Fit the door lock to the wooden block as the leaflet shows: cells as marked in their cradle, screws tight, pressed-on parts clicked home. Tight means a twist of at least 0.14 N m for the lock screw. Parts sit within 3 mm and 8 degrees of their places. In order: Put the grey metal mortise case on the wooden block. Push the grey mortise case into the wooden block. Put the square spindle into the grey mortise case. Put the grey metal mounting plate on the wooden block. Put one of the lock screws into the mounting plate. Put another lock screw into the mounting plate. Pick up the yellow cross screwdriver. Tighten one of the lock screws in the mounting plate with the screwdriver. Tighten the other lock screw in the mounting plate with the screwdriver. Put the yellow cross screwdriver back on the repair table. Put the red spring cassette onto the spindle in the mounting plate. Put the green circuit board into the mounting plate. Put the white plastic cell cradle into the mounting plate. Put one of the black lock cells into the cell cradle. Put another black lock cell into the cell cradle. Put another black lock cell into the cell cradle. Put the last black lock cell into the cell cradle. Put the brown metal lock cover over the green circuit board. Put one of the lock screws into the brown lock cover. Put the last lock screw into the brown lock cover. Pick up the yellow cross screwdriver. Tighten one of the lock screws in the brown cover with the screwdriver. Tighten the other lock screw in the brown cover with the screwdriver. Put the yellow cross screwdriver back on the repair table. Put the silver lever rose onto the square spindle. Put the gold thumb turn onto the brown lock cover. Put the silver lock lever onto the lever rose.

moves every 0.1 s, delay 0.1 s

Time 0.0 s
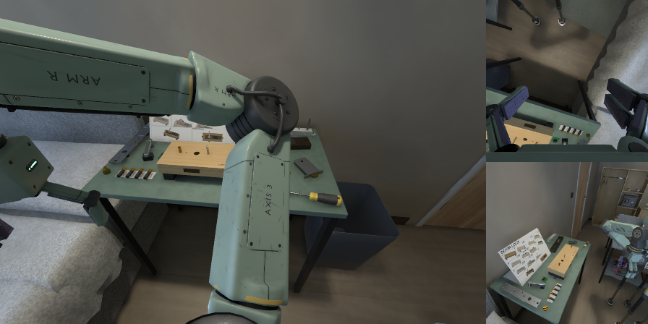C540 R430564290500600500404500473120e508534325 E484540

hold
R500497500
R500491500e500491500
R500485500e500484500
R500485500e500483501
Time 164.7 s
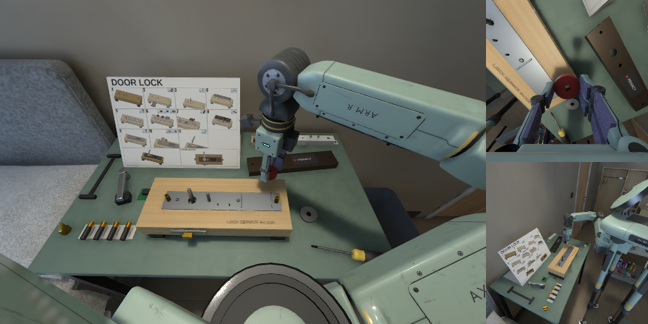C548 R512594330501600501554499584042e585542278 E522548

R441488485500496501500e475494545
R441487484499495501500e470495548
R440487484499496501500e464496549
R441488485500496501500e459498549
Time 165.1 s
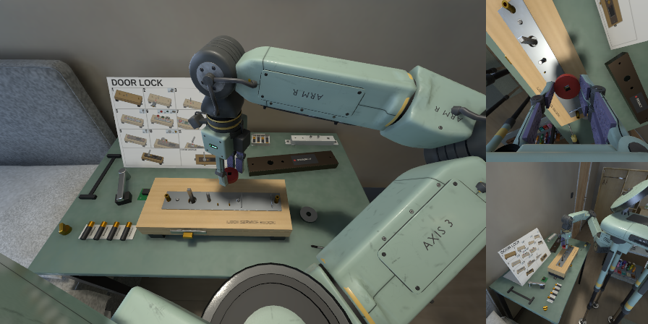C548 R486588323501600500549499587042e572539299 E522548

R447493486500496501500e459497541
R457500488500497501500e463505536
R474509493e477513526
R490515498
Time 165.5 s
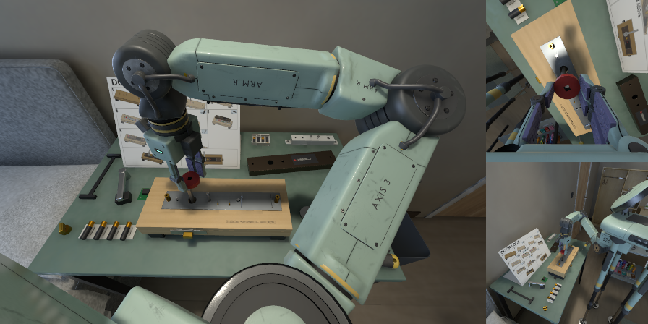C548 R468588319501600501545499589042e557540314 E522548

R499511500
R500504500500499500500
hold
hold
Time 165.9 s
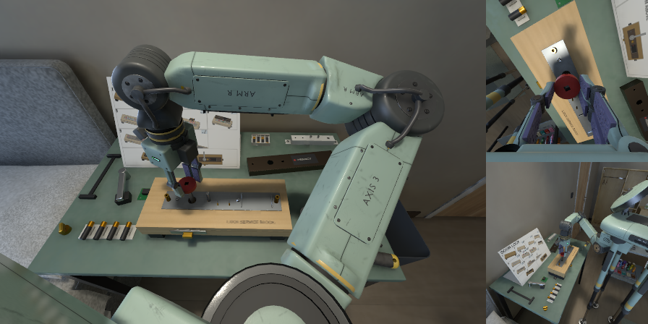C548 R467591319500600500544500590042e557542315 E522548

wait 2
R500502500500501500500
R500504500
R500505500
R500505499
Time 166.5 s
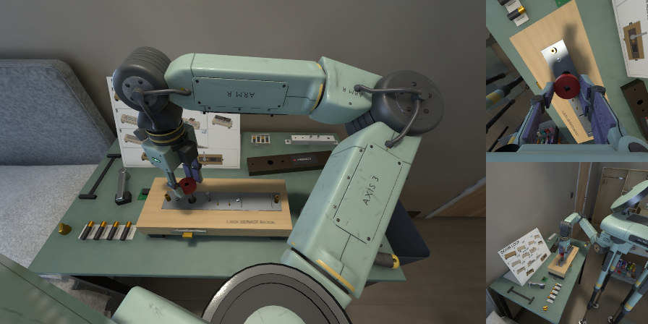C548 R467592319500600500545500589042e557542315 E522548

R500505499
R500505500
R500505501
R500506500
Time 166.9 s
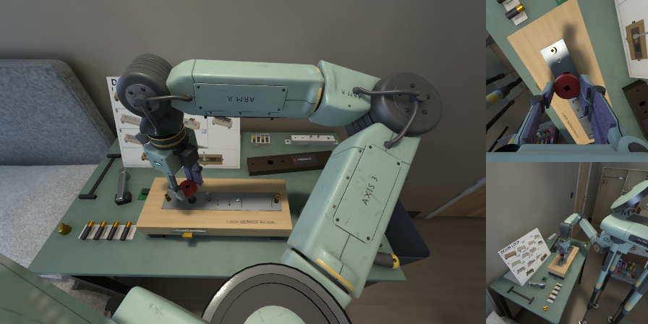C548 R467594318500600500545500589042e557543316 E522548

R500506500
R500505500
R500505500
R500505500
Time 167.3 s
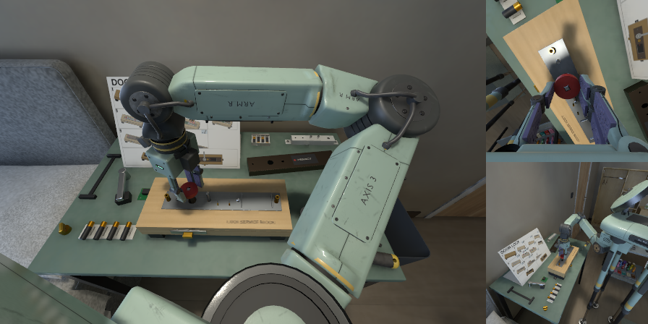C548 R467597318500600500545500589042e557544316 E522548

R500505500
R500505500
R500505500
R500505500
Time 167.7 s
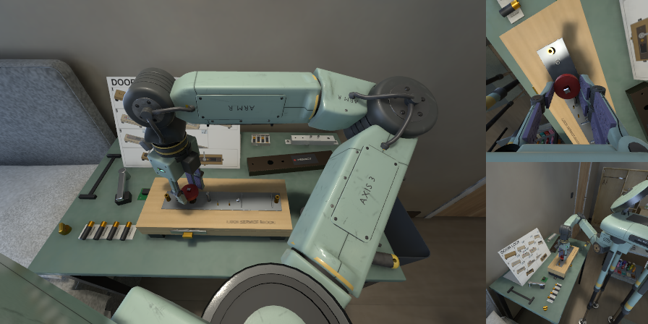C548 R467599319500600500545500589042e557545316 E522548

R500506500
R500506500
R500505500
R500505500
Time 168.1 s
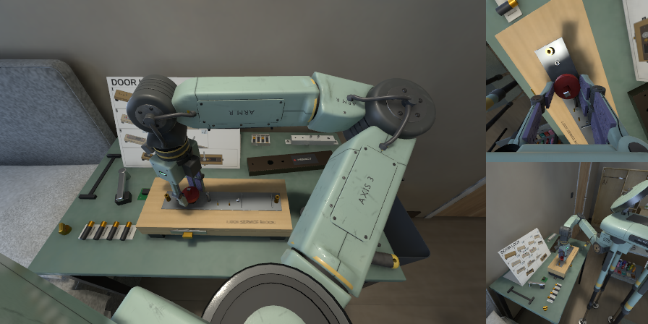C548 R467602318500600500545500589042e557546316 E522548

R500505500
R500505500
R500505500
R500505500
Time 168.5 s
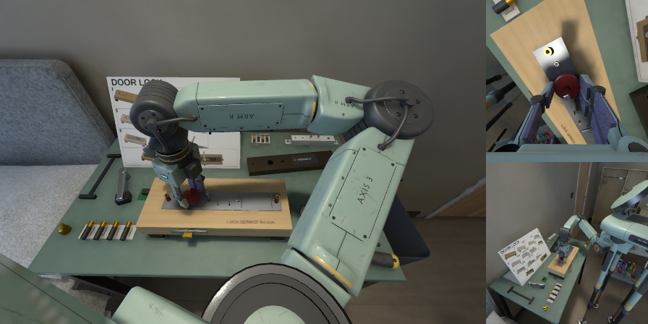C548 R467604319500600500545500589042e558546317 E522548

R500506500
R500506500
R500505500
R500500500
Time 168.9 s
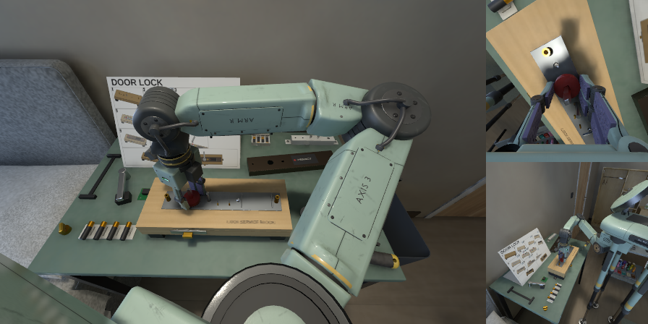C548 R467606319500600500545500589042e558547317 E522548

hold
hold
hold
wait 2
R500500500500500500510
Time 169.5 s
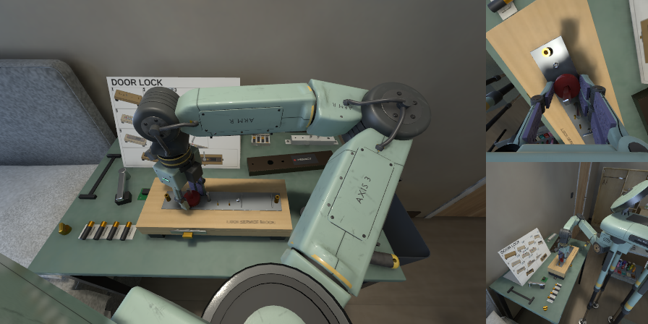C548 R467606319500600500545500589042e558547317 E522548

R500500500500500500509
hold
hold
hold
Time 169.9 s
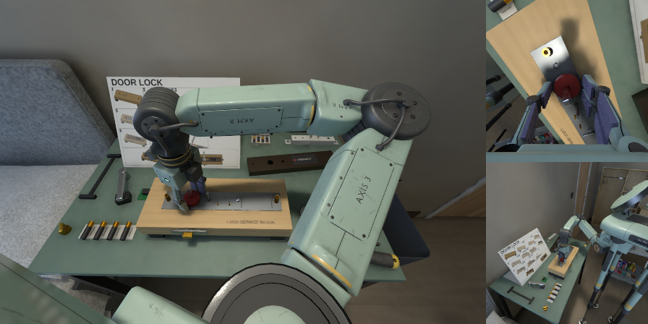C548 R467606319500600500545500589051e558547317 E522548

hold
R500491500
R499481500
R493471503500505500500
R483466507499513500500e482482504
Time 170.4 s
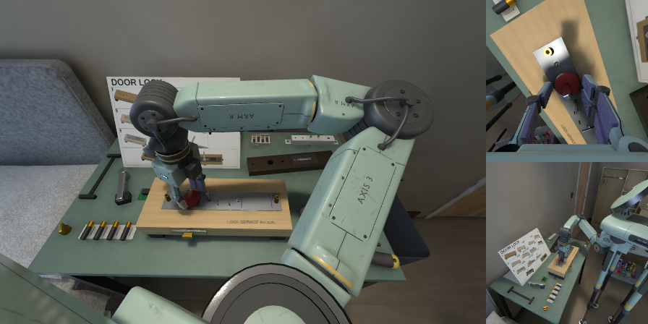C548 R467600319500600500546500589051e556543316 E522548

R468476513499524500500e467489516
R456492518500534500493e455496523
R448505522500540499500e448505528
R447512522500541500500e446507524
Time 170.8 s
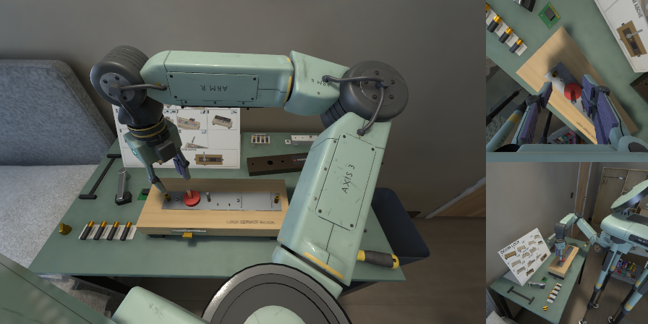C548 R452592325500600500577500564048e538541325 E522548

R449517521501539500500e451510520
R453520520501536500500e454513516
R461525516501530501500e464513511
R470529513501523501500e473512508
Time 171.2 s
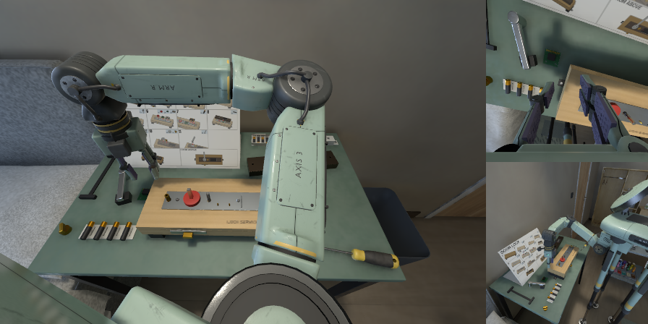C548 R431600334501600499599499514044e519546332 E522548

R481530509501515501500
R489530505501509501500
R495526502501504501500
R499519500
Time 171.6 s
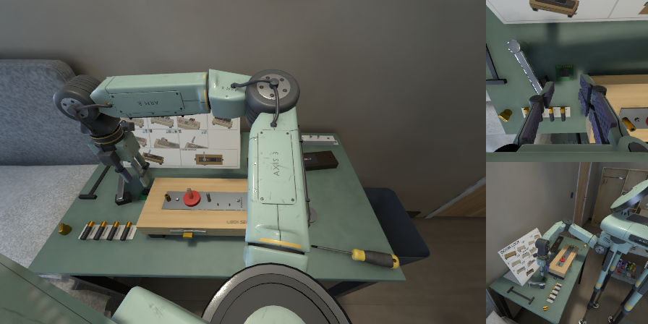C548 R423612337501600499600499493044e513551334 E522548

R500511500
R500504500500500500500
hold
hold
